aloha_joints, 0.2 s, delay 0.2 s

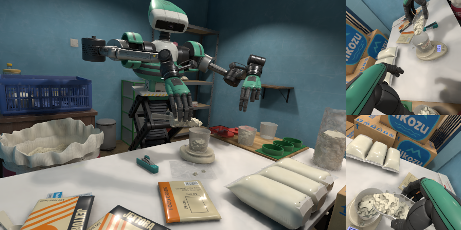R joints 90 51 -88 97 55 -61 68, 610 -184 923, 3 15 -99, 99 -16 0, 51, tips 17 12 125, 21 78 126, 4 77 126, -13 76 122, -27 75 109. L joints 66 38 -48 85 75 -73 -19, 591 136 942, -1 1 -100, -60 80 1, 96, tips 15 12 123, 24 -106 124, 6 -106 126, -10 -40 66, -21 -39 60. Torso joints 244. Base. Camera 1207 -572 1083, -85 49 -22, 48 87 7
[1.154, 0.662, -0.842, 1.487, 1.306, -1.273, -0.331, 1.00, 0.015, 0.012, 0.123, 0.024, -0.106, 0.124, 0.006, -0.106, 0.126, -0.010, -0.040, 0.066, -0.021, -0.039, 0.060, 1.566, 0.882, -1.544, 1.693, 0.960, -1.064, 1.179, 0.53, 0.017, 0.012, 0.125, 0.021, 0.078, 0.126, 0.004, 0.077, 0.126, -0.013, 0.076, 0.122, -0.027, 0.075, 0.109, 0.244, 0.000, 0.000, 0.000]

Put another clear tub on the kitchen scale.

[1.154, 0.661, -0.842, 1.485, 1.307, -1.273, -0.332, 1.00, 0.015, 0.013, 0.122, 0.024, -0.106, 0.124, 0.006, -0.107, 0.125, -0.010, -0.040, 0.066, -0.021, -0.039, 0.060, 1.684, 0.682, -1.642, 1.606, 0.908, -1.340, 1.130, 0.38, 0.019, 0.068, 0.103, 0.020, 0.046, 0.116, 0.004, 0.059, 0.120, -0.012, 0.070, 0.120, -0.027, 0.072, 0.109, 0.244, 0.000, 0.000, 0.000]
